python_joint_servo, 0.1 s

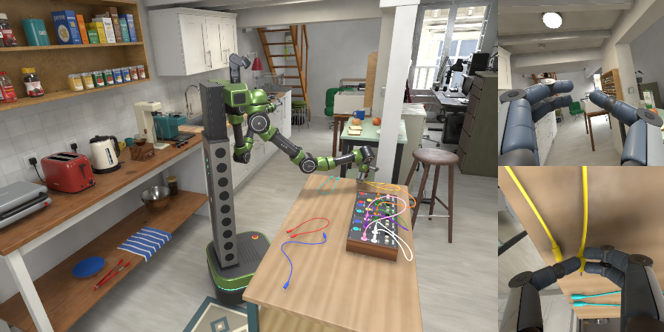R joints 16 40 62 39 -83 127, 715 -312 23, -6 13 -99, -75 -66 -4, 2, tips 0 -9 126, 12 11 130, -12 10 131. L joints 41 1 143 58 -53 29, 497 474 450, 69 52 51, 69 -69 -22, 21, tips 0 20 130, 12 -18 131, -12 -18 131. Torso joints 528. Base. Camera -446 -1693 877, 28 88 -39, 95 -32 -5
right.servo_j([0.282, 0.702, 1.080, 0.686, -1.455, 2.215])
right.gripper.move(0.002)
right.move_thumb(0.000, -0.009, 0.126)
right.move_index(0.012, 0.011, 0.130)
right.move_middle(-0.012, 0.010, 0.131)
left.servo_j([0.718, 0.025, 2.504, 1.010, -0.919, 0.505])
left.gripper.move(0.021)
left.move_thumb(0.000, 0.020, 0.130)
left.move_index(0.012, -0.018, 0.131)
left.move_middle(-0.012, -0.018, 0.131)
torso.move(0.528)
base.move(0.000, 0.000, 0.000)

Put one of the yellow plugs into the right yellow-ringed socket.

right.servo_j([0.282, 0.710, 1.117, 0.683, -1.490, 2.244])
right.gripper.move(0.000)
right.move_thumb(0.000, 0.005, 0.117)
right.move_index(0.012, -0.002, 0.123)
right.move_middle(-0.012, -0.003, 0.122)
left.move_middle(-0.012, -0.019, 0.131)
